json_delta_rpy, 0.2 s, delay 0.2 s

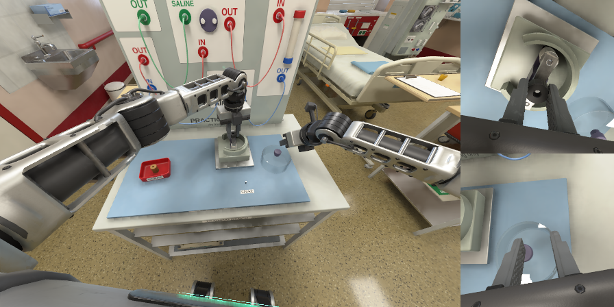R 556 -162 129, 57 22 -79, 36 -93 0, 34. L 581 46 128, 0 0 -100, 41 -91 0, 24. Base. Head 6 48. Camera 117 8 534, 66 7 -75, 11 -99 0

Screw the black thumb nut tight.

{"left": {"rotation": {"roll": 0.0, "pitch": 0.0, "yaw": -24.2}, "grip": 0.00}}
